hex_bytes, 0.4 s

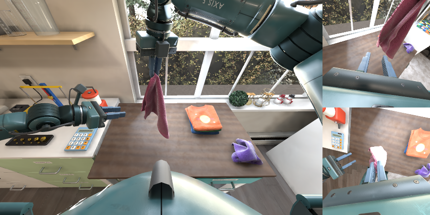R -25 171 360, -14 98 12, 90 7 43, 8. L -171 316 311, 68 47 56, 67 -7 -74, 34. Base. Head 0 43. Camera 1378, 0 68 73, 100 0 0

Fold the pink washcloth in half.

8198348127EA7EC937ED382388D85475486F8FBB08800800800800800
